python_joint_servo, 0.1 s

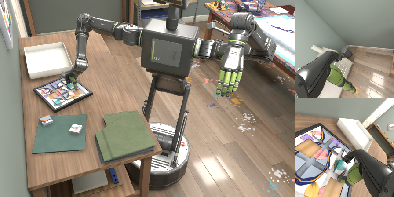R joints 91 103 -121 122 -129 96 -36, 199 -547 831, -1 0 -100, -46 -89 1, 48, tips 16 15 124, 24 78 125, 6 78 125, -11 43 56, -22 42 51. L joints 129 50 -84 81 90 -98 32, 497 298 1295, 0 0 -100, -100 0 0, 96, tips 15 12 123, 21 -106 124, 4 -106 125, -13 -107 122, -28 -104 102. Torso joints 406. Base. Camera 1339 241 1871, -74 -19 -65, -30 95 6
right.servo_j([1.588, 1.795, -2.104, 2.128, -2.255, 1.670, -0.627])
right.gripper.move(0.048)
right.move_thumb(0.016, 0.015, 0.124)
right.move_index(0.024, 0.078, 0.125)
right.move_middle(0.006, 0.078, 0.125)
right.move_ring(-0.011, 0.043, 0.056)
right.move_little(-0.022, 0.042, 0.051)
left.servo_j([2.251, 0.868, -1.467, 1.418, 1.574, -1.704, 0.552])
left.gripper.move(0.096)
left.move_thumb(0.015, 0.012, 0.123)
left.move_index(0.021, -0.106, 0.124)
left.move_middle(0.004, -0.106, 0.125)
left.move_ring(-0.013, -0.107, 0.122)
left.move_little(-0.028, -0.104, 0.102)
torso.move(0.406)
base.move(0.000, 0.000, 0.000)

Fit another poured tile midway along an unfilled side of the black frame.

right.servo_j([1.588, 1.798, -2.105, 2.126, -2.256, 1.661, -0.630])
right.gripper.move(0.033)
right.move_thumb(0.016, 0.017, 0.124)
right.move_index(0.024, 0.077, 0.125)
right.move_middle(0.006, 0.077, 0.125)
left.servo_j([2.251, 0.867, -1.467, 1.417, 1.574, -1.704, 0.552])
